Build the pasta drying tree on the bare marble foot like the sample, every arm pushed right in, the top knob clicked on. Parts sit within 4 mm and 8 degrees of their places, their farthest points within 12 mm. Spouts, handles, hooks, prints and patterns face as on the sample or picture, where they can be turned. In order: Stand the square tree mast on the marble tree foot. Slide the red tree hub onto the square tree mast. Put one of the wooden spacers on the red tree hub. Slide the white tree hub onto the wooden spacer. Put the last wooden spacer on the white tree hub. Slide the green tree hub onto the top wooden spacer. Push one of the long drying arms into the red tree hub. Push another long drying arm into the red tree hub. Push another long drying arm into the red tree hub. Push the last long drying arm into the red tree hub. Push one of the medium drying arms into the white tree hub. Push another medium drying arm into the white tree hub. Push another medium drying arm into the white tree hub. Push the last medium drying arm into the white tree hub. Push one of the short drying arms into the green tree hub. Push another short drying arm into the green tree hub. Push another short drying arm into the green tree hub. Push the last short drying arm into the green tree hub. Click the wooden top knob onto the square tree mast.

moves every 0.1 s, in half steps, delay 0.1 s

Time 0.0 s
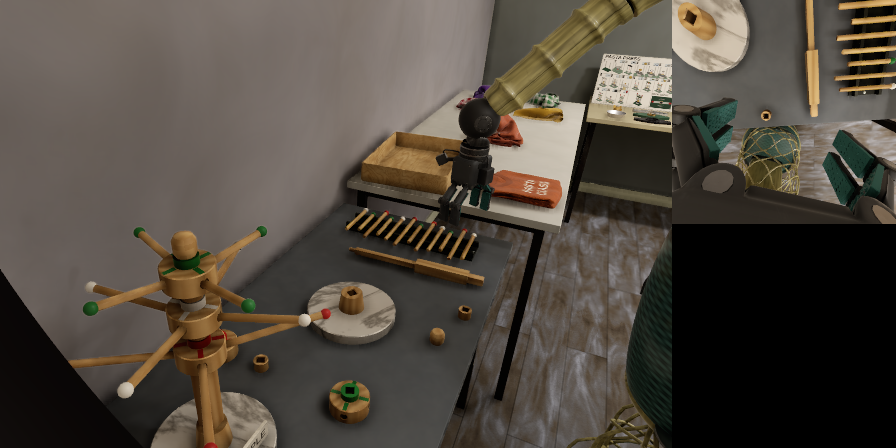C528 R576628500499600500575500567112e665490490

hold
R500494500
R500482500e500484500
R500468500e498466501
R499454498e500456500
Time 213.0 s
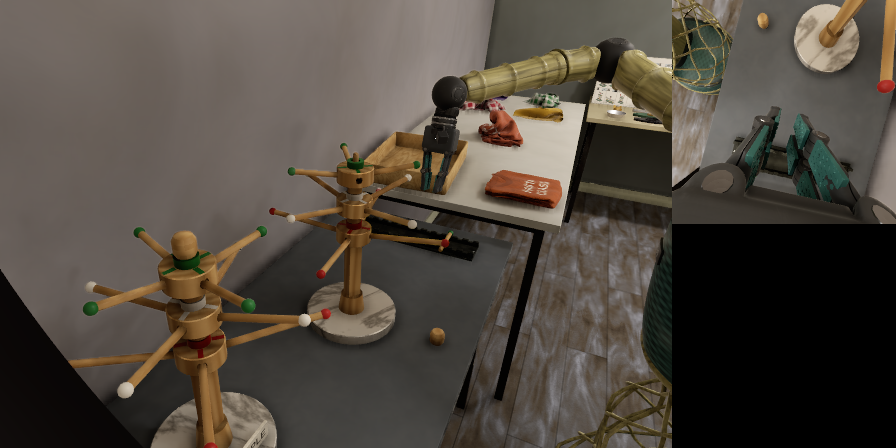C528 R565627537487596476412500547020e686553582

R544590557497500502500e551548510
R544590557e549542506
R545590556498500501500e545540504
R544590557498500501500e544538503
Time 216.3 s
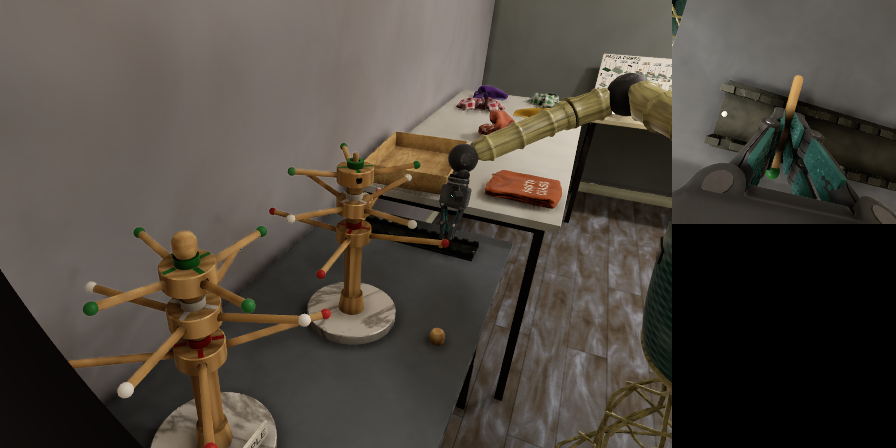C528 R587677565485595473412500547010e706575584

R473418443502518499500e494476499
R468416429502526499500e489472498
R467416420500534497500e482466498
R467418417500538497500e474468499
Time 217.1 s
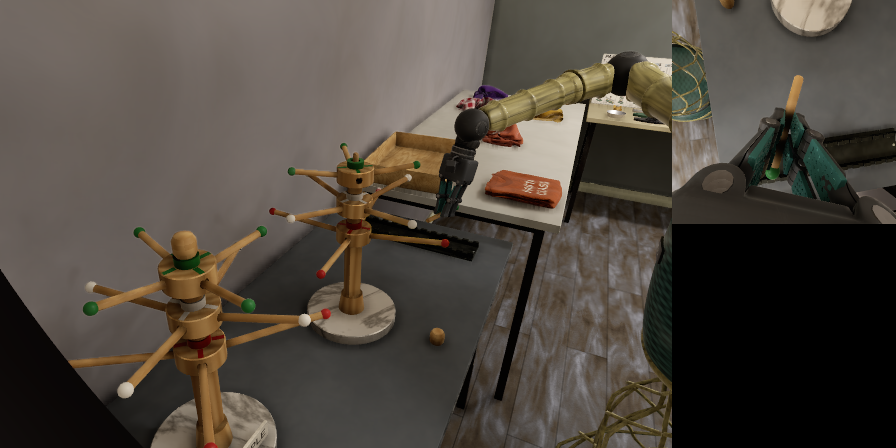C528 R574642535478596484441500580010e698560584

R472430407502550496500e435452488
R473432408500552497500
R474434406500552497500
R471438402500554497500e405428465
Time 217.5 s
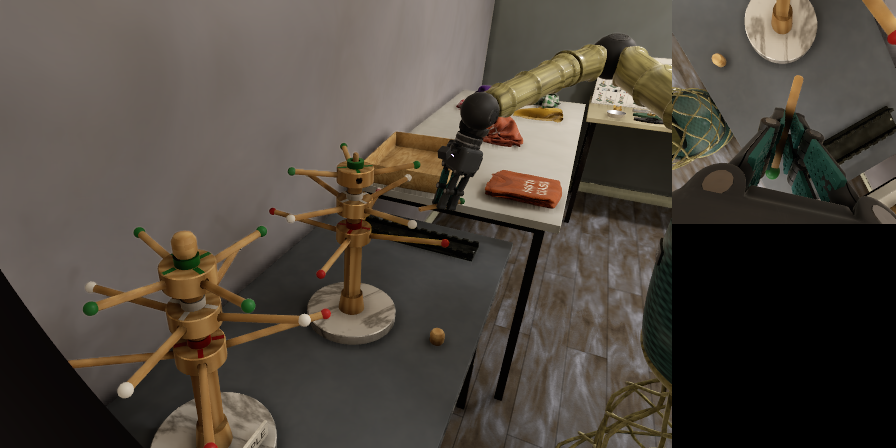C528 R568626515475597494475500597010e683548580

R470440401499556496500e400430457
R467442400498558497500e397428446
R464444403498560497500e397426436
R460448403499560496500e396428427
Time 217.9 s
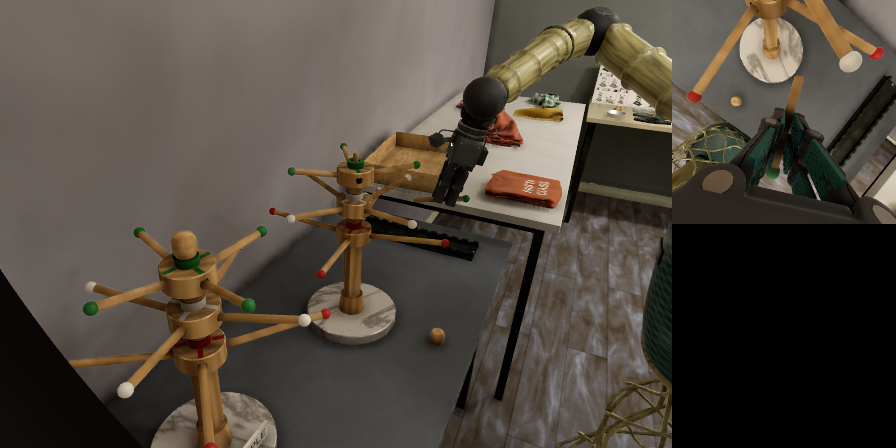C528 R562613493477597504517500599010e661532571

R453450404499560498500e396432417
R444454405499562498500e398438411
R437456412498562497500e403446407
R425462421496560498500e408458406
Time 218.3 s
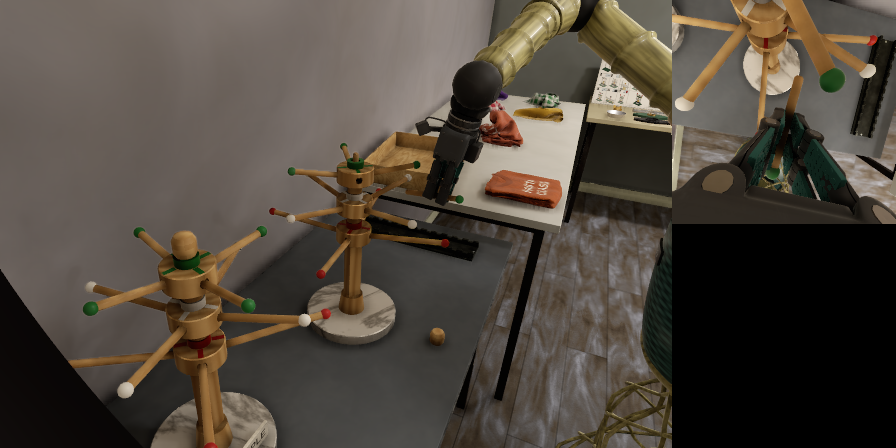C528 R551602472483598512559500580010e638516552

R416466428497558500500e413468407
R407470439498558501500e419480408
R402474450498554501500e425490413
R410480464498546501500e438498428
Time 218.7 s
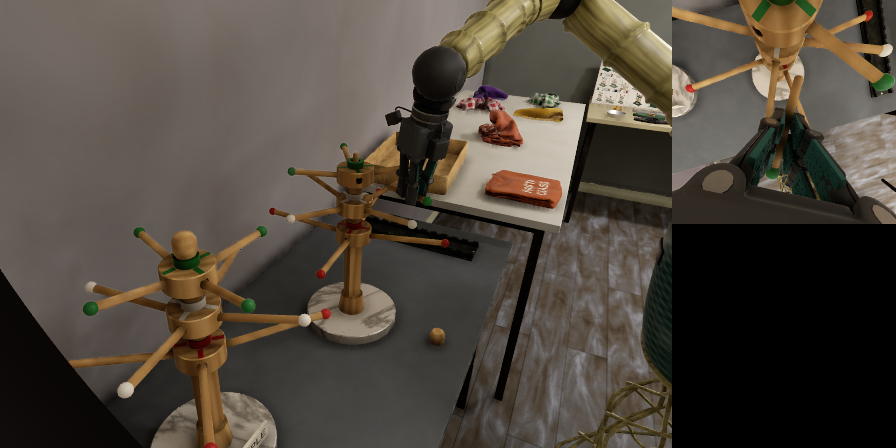C528 R533594456492598516589500546010e619509531

R423484479498538501500e452504444
R445490493498526501500
R467494499498514501500
R487498502
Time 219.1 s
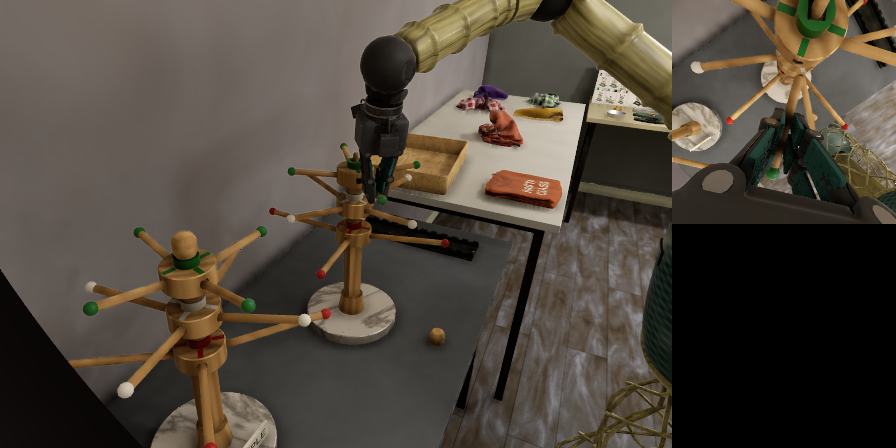C528 R516591450497599516598499518010e607509518

hold
hold
hold
hold
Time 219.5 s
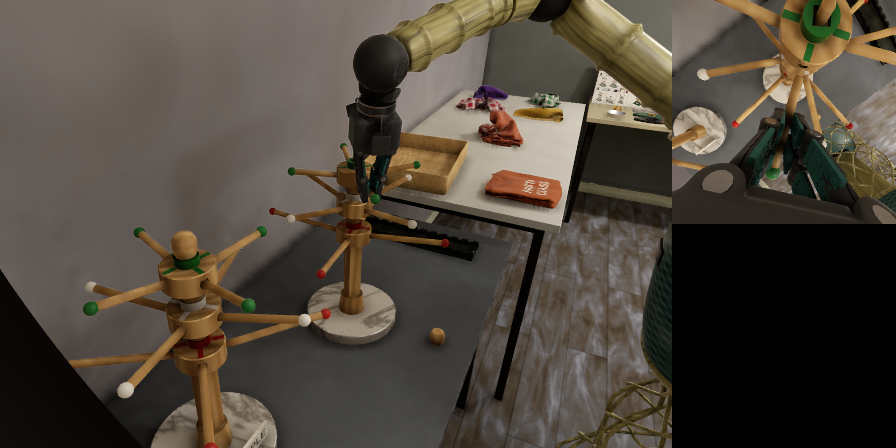C528 R515590450497599516599500516010e606510517

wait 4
R501500504
R499500508
R499500513
R499500516
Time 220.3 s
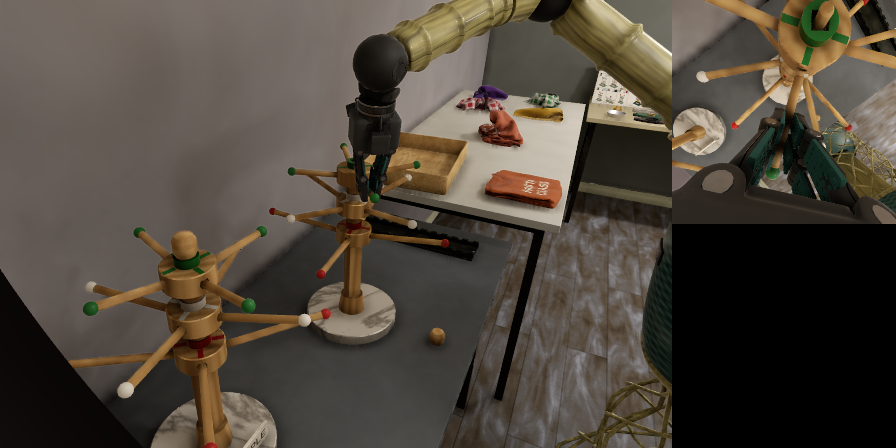C528 R515590452497599516599500516010e607510518

R497500517
R498500518
R500500517
R499500516e505506514
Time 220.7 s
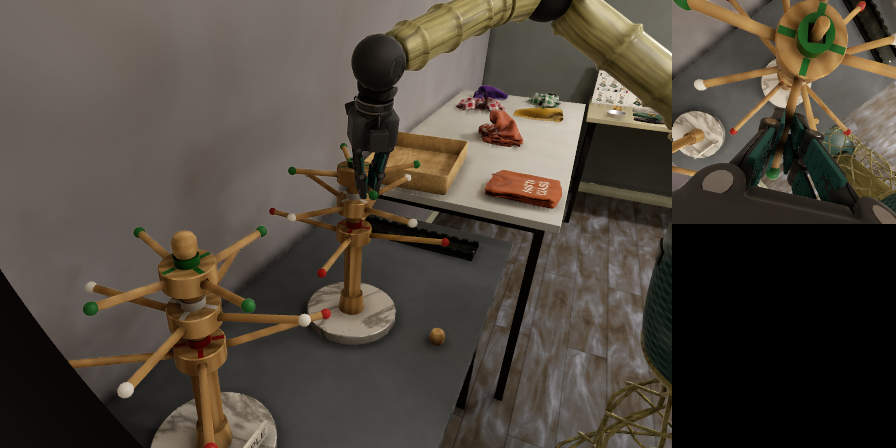C528 R514591456497599516599500516010e608510519

R497500517501502502500
R497502520501502502500
R496504522
R497502520
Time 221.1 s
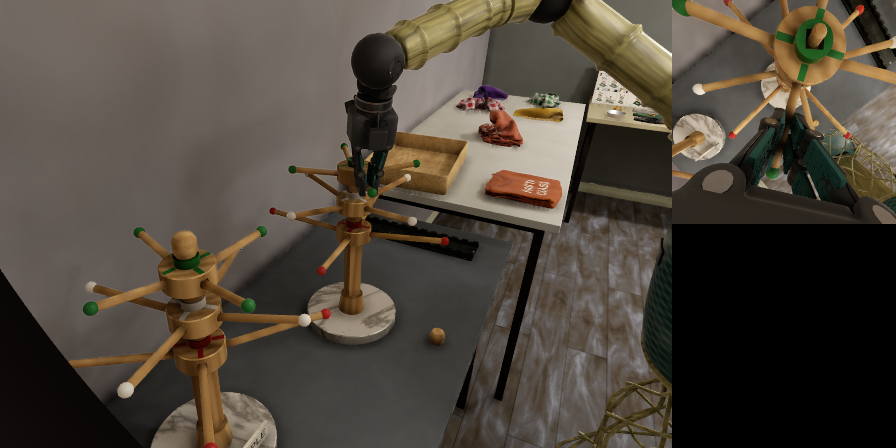C528 R514591459497599516599501516010e609511522

R497500517
R497500517
hold
R499500506
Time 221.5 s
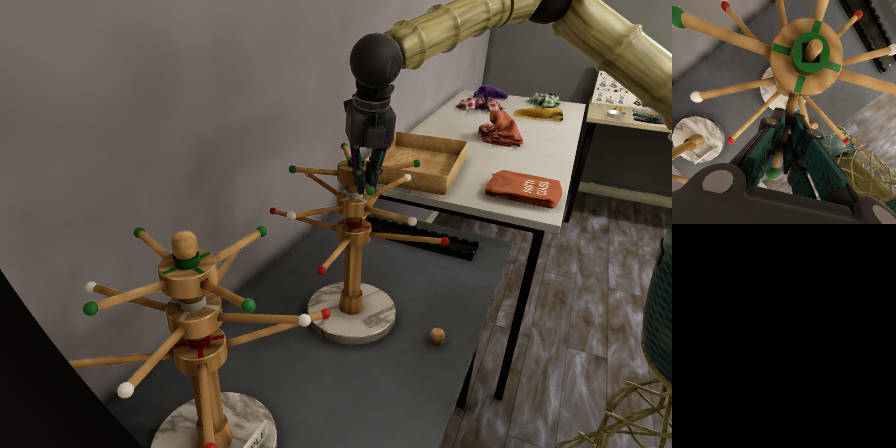C528 R514591462497599515599501516010e610511523

R500502497
R501502492
R501502492
R501500492
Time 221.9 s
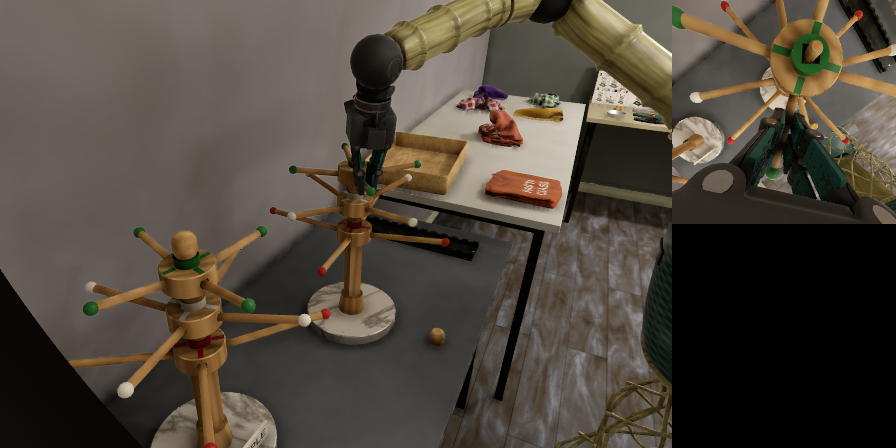C528 R514591461497599516599501515010e610511523

hold
R500500497
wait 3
R499500498500500500523
Re499508506
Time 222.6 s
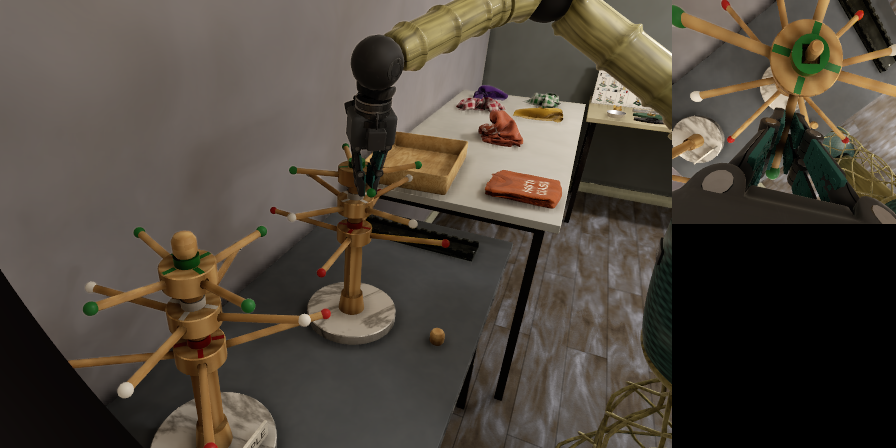C528 R514592460497599516599501516010e609510522

hold
hold
R502498499
R502490499
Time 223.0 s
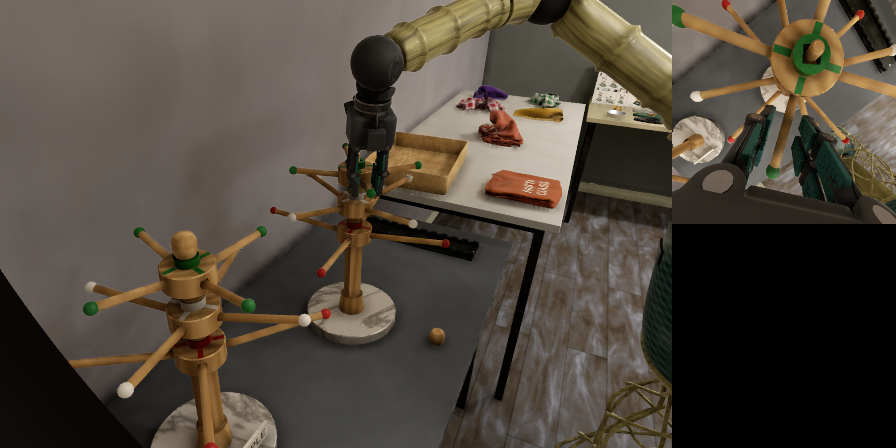C528 R514592460497599516599501516033e609511522

R502478499
R512466499500498500500
R528460495502494499500
R555462490503490500500e535472514
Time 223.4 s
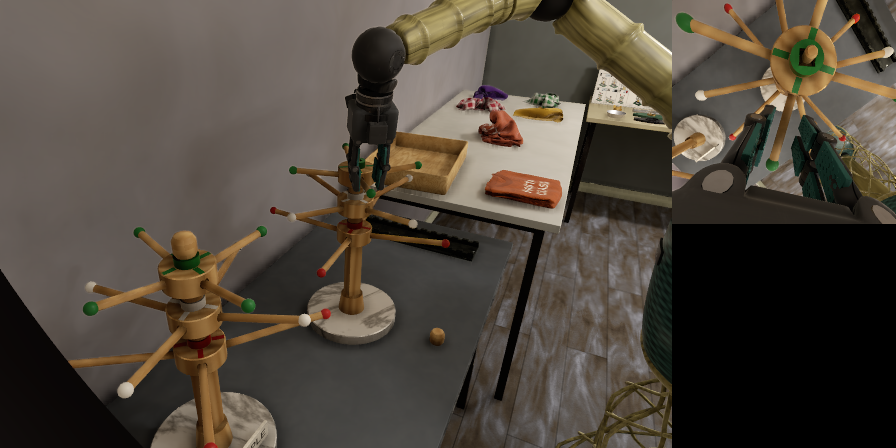C528 R515588460497599516599501516033e611509522

R578476485506486501524e544472523
R595498481507482503500e546472523
R604520474508480501500e542476521
R602542471508480501500e531486515
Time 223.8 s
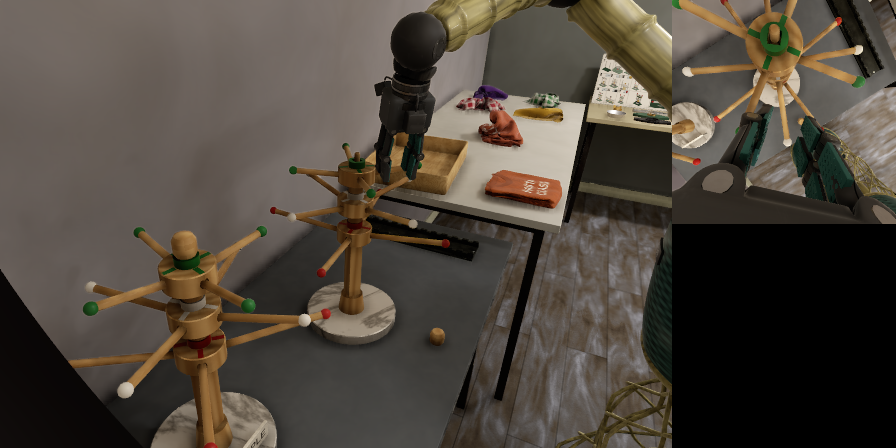C528 R531583457493598519596501526049e620502526

R592564470508480501500e517494510
R580582477508480501500e501504504
R566592479507480503500e486512498
R554604483507480503500e473522497
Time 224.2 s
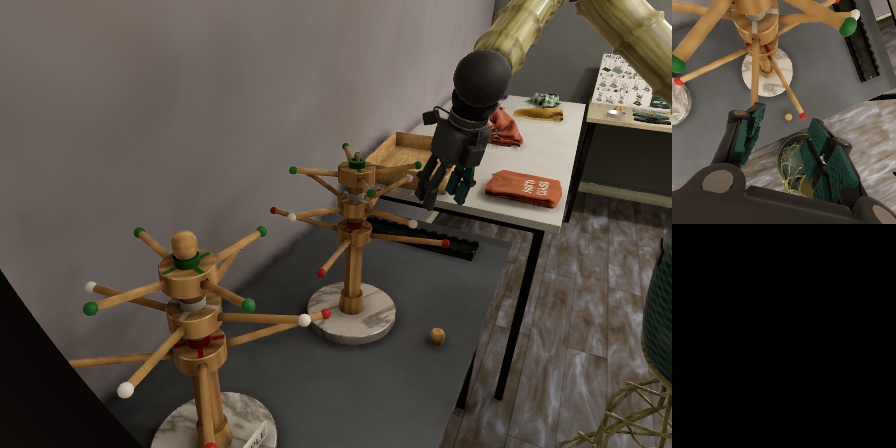C528 R551596451487596525591501541057e624500529

R543612488507480503500e463530493
R531616495507480503500e456538490
R522616499507482503500e451546491
R514616505505484504500e449552490
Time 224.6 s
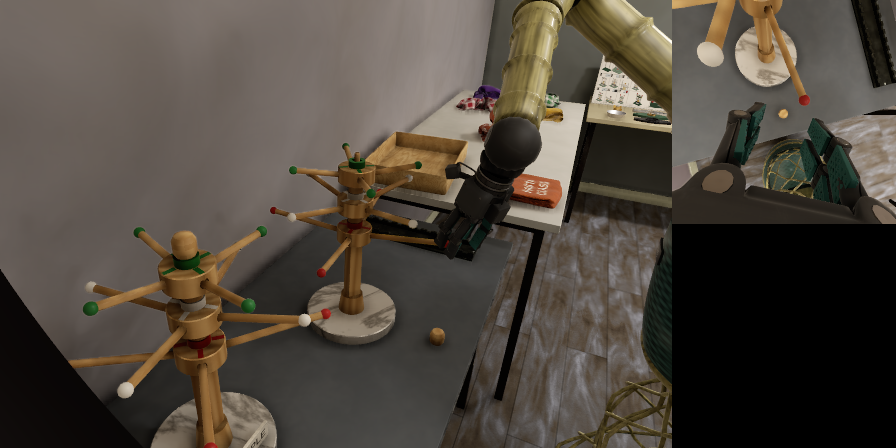C528 R561620448481594528584501555057e617506527

R508618511505484504500e447558491
R500620517505488504500e448566493
R495618521504490505500e451572494
R492608520504494505500e456568494
